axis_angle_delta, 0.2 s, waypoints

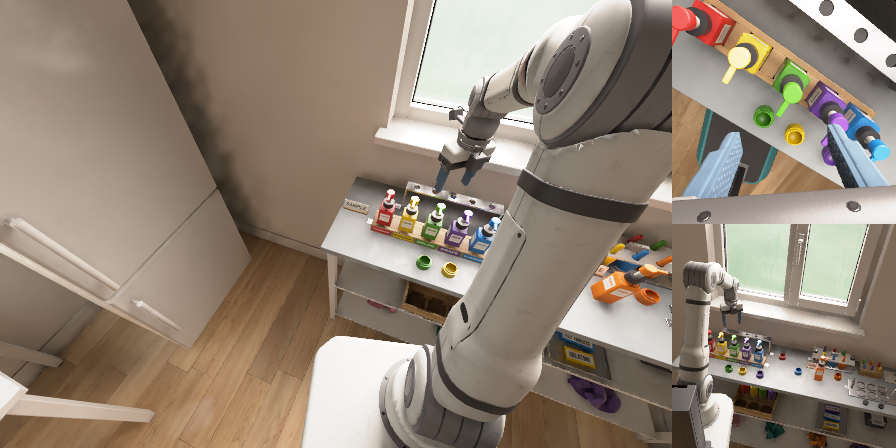R 541 -81 272, 0 0 -100, 41 -91 0, 70. Base. Camera -2 159 750, 61 7 -79, 12 -99 0

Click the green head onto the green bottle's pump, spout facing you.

position: -0.4 0.3 1.6; rotation: 0.00 0.01 -1.00 22.1
base: -0.1 0.0 0.0
